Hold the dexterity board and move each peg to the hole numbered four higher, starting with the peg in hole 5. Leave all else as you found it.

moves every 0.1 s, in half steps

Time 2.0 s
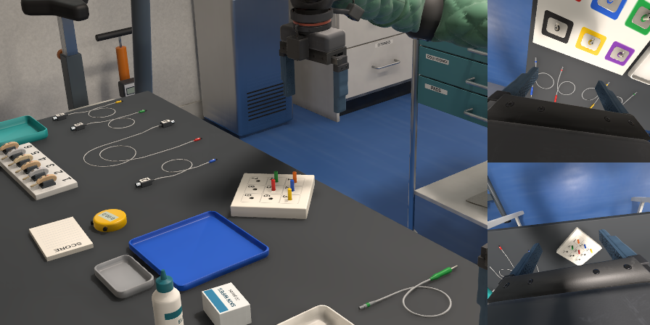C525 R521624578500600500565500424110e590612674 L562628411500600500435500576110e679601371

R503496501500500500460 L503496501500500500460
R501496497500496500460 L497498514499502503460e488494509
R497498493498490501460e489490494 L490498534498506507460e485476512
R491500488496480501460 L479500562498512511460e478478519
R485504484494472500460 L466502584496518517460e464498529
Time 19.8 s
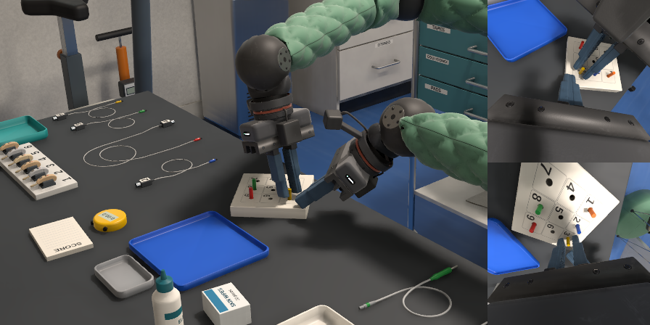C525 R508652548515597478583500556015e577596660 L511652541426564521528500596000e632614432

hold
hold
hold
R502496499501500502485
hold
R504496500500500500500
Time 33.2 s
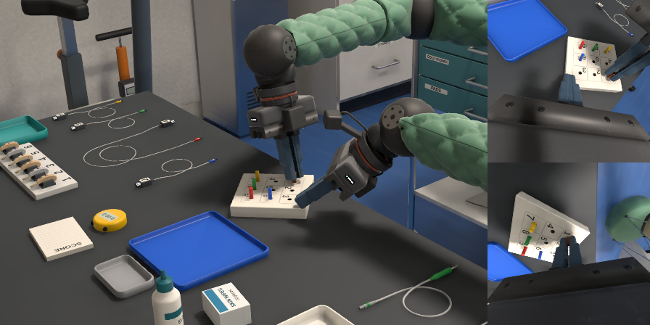C525 R511652563514597479583500556005e586610670 L511652541426564521528500596000e632615432

R502492499
R502482499
R503474501
R503472501
R495476493
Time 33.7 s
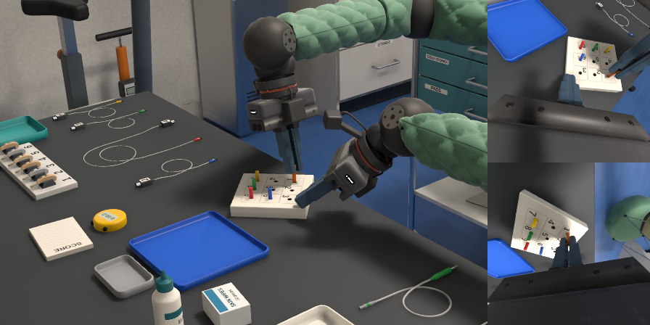C525 R511648564514597479583500555005e585609670 L511652541426564521528500596000e632615432

R483482483
R472488479
R470496477
R472500479
R479502485
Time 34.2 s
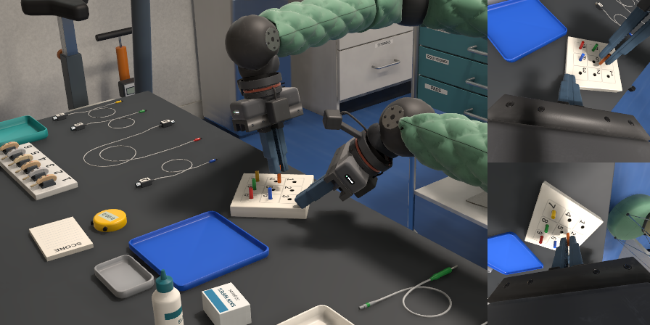C525 R503646558515597479583499556005e580600664 L511652541426564521528500596000e632615432

R488502492
R497502497
R502502499
R502500499
R502500499
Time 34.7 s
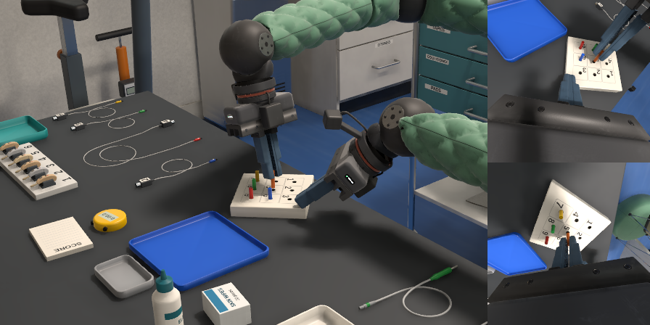C525 R501648557514597479583500556005e579598663 L511652541426564521528500596000e632615432

hold
hold
hold
R504498500
R504500500
R503504501
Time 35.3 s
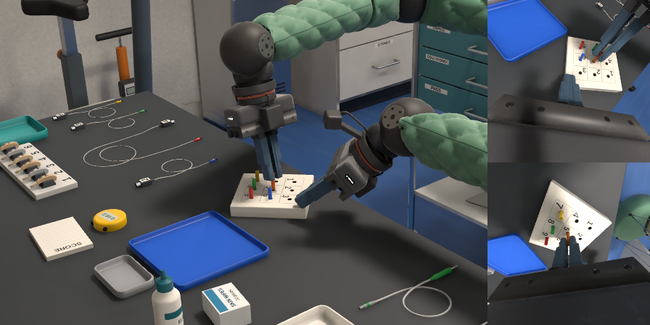C525 R501649557514597479583500556005e579598663 L511652541426564521528500596000e632615432

R502508499
R502512499
R503514501
hold
hold
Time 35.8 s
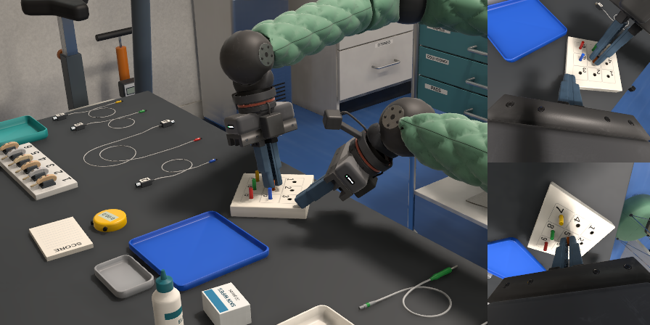C525 R501652557514597478583500556005e579598663 L511652541426564521528500596000e632615432

hold
R502498499500500500510
hold
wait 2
R504496500
hold
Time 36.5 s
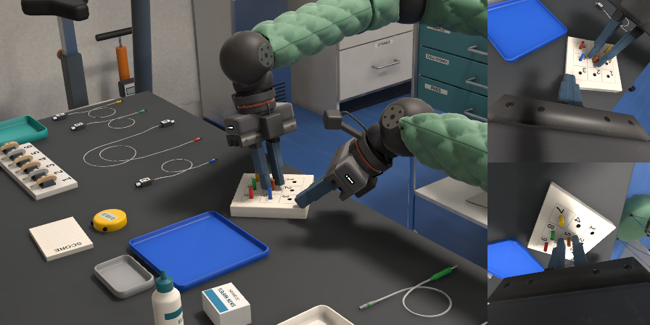C525 R501652557515597478583500555015e579598663 L511652541426564521528500596000e632615432

R503488501
R502476499
R502460499e492494490 L504490499
R504446499 L507462497
R504452500 L508452499
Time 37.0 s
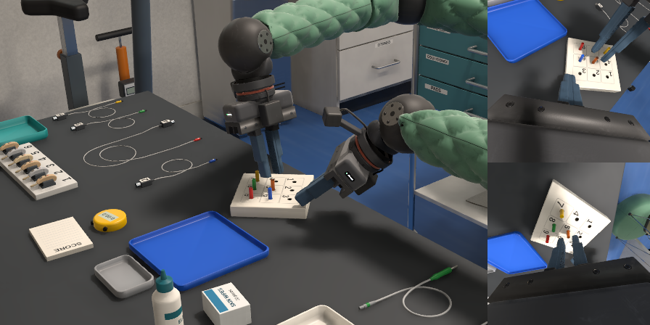C525 R501647557515597478583500556015e579598663 L511651541426564521528500596000e632613431

L508468499
R504492500
hold
hold
hold
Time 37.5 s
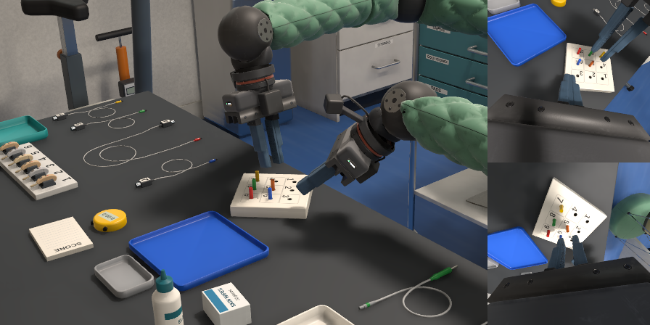C525 R501642557515597478583500555015e579598662 L512646541426564521528500596000e632611431

R496474512501500502540 L516474498501500502540
R488450524501500502540 L529450493501500502540
R481428533500500500540 L541428489500500500540
R475416540500500500540 L547416488500500500540
R477426535500500500540 L541426490500500500540e509472484
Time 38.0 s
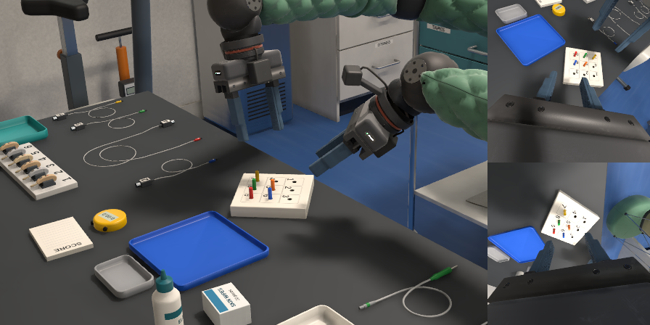C525 R497629564514597478583500555068e579596663 L519632539426564521528500596053e635602425

R486448525500500500540 L529450493499500498540e501488497
R494474513500500500521 L514474497499500498536e498496505
L506492500500500500500
R502498499
hold
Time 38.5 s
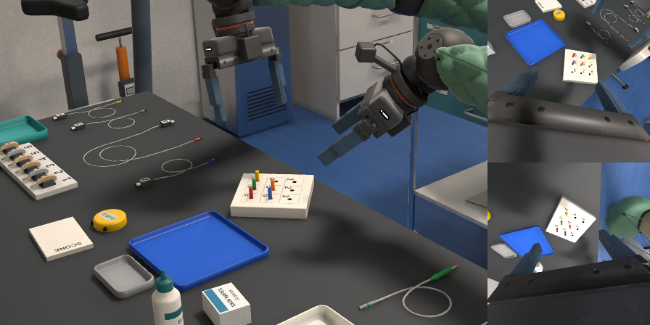C525 R494622567514597478583500555110e579594662 L523626538426564521528500596110e636599423

hold
hold
hold
R504496499
hold
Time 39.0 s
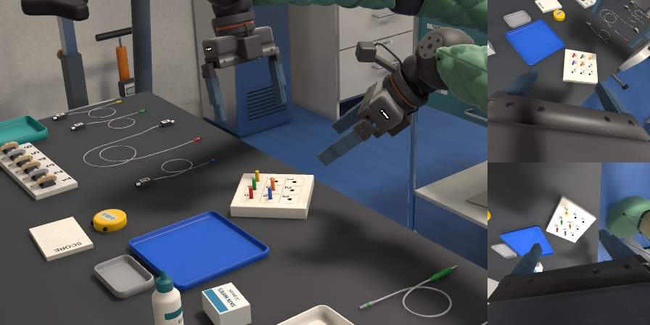C525 R494622567514597478583500555110e579594662 L523626538426564521528500596110e636599423

L502496499
hold
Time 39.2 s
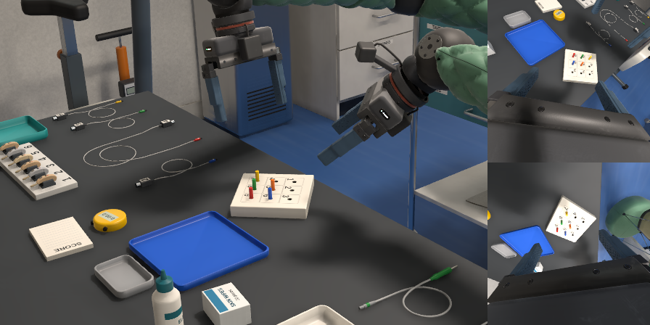C525 R494622567514597478583500555110e579594662 L523626538426564521528500596110e636599423

hold
hold
hold
hold
hold
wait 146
done
